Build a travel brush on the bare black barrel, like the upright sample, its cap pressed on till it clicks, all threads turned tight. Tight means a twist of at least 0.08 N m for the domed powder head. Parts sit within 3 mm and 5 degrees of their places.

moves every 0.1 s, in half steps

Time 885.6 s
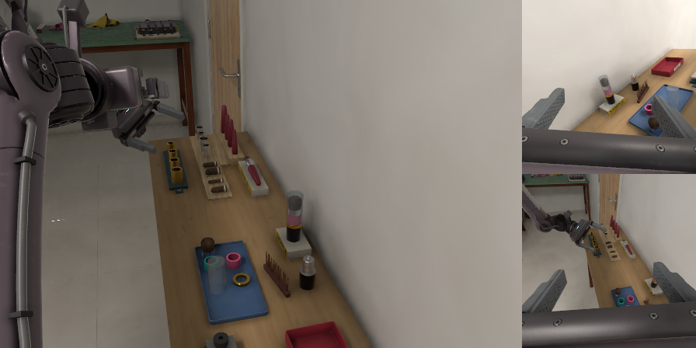C528 R453557413504537593599488501110e458579293 L448615512589514458455536418110e360537515

R498498496 L497498498
B504504500
B512513500
L502500501 B521523500
B525527500
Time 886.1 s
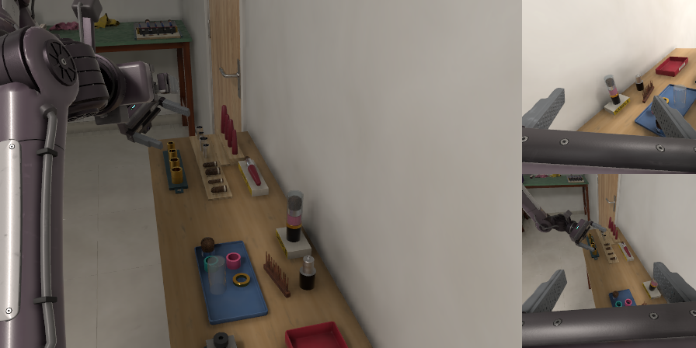C528 R457557419504536593599488500110e462579298 L452614518589514458456537418110e364537521

B522524500
B512513500
hold
hold
hold
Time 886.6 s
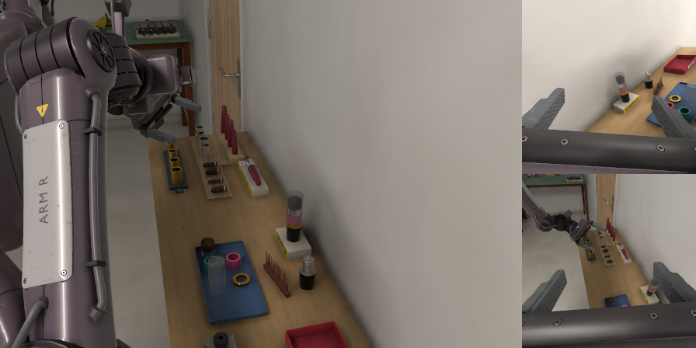C528 R462557426504537593599488501110e466579304 L456614525589514457455536418110e369536528

hold
R511504516
hold
R499500504
hold
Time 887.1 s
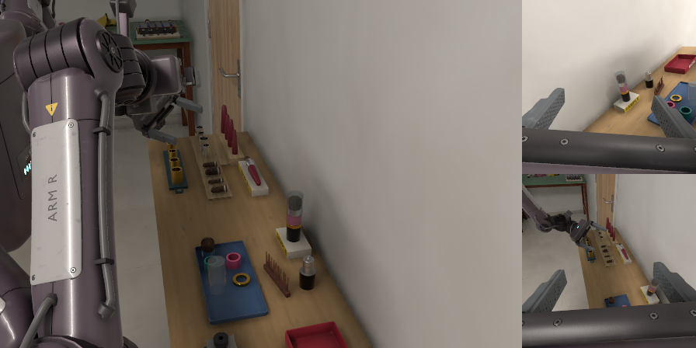C528 R462558427504537593599488501110e467579306 L457615525589514457455536418110e369537528

hold
R496498492 L508500486501498506460
L526510479502494514460
R502500501 L543518469503492522460
L554524458503490530500
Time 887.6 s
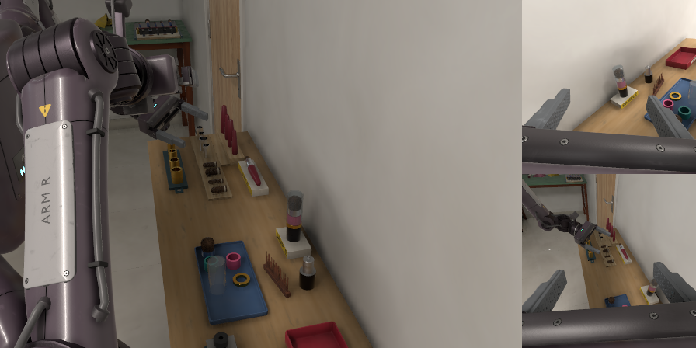C528 R462557426504537593599488501110e467579306 L462617521589523461455533417096e370533527

L557526450505488534460
L555524446505488536469
L554524448505486536500
L554526448505486536500
L555526449504488535500
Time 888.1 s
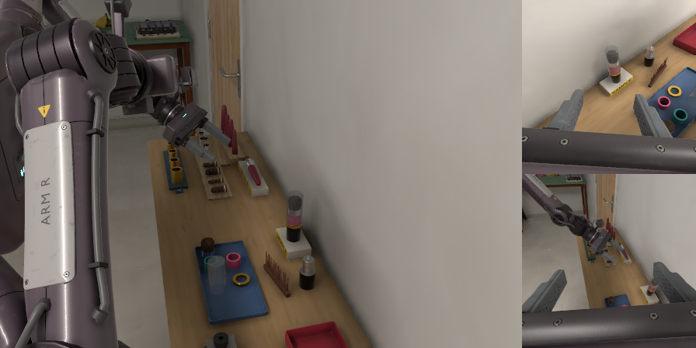C528 R462557426504537593599488500110e467579306 L480625506579555474457520412056e374529527

L554526451504488535500
L554526451505488536500
L554524451506486535500
L549522454505486534500
L542520457503488532500
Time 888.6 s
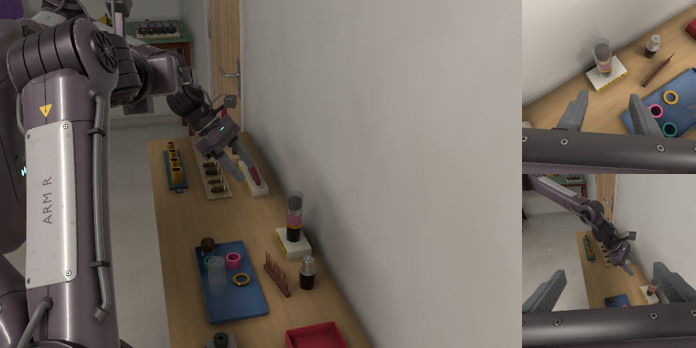C528 R462557426504537593599488500110e467579306 L495632493560579484463510408051e386553535

L539524454505488534500e613660489
L538528446506488535500e641636465
L533532435506490535500e650594450
L523538432505490536500e643550442
L510542430505488536500e629508444
